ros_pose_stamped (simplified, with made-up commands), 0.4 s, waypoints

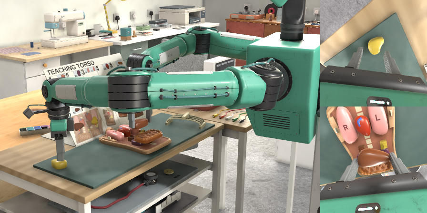R 531 146 871, 0 0 -100, -22 -97 0, 76. L 644 448 836, 0 1 -100, 61 -79 0, 51. Camera -296 1529 1411, 46 -84 -29, -88 -47 0
right_pose: {position: {x: 0.5310, y: 0.1461, z: 0.8710}, orientation: {x: -0.994, y: 0.113, z: 0.000, w: 0.002}}
right_gripper: {position: 0.0756}
left_pose: {position: {x: 0.6443, y: 0.4481, z: 0.8365}, orientation: {x: -0.947, y: -0.321, z: -0.003, w: 0.002}}
left_gripper: {position: 0.0512}

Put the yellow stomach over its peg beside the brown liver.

right_pose: {position: {x: 0.5461, y: 0.1740, z: 0.8594}, orientation: {x: -0.997, y: -0.077, z: -0.005, w: 0.002}}
right_gripper: {position: 0.0717}
left_pose: {position: {x: 0.6445, y: 0.4483, z: 0.8362}, orientation: {x: -0.947, y: -0.321, z: -0.003, w: 0.002}}
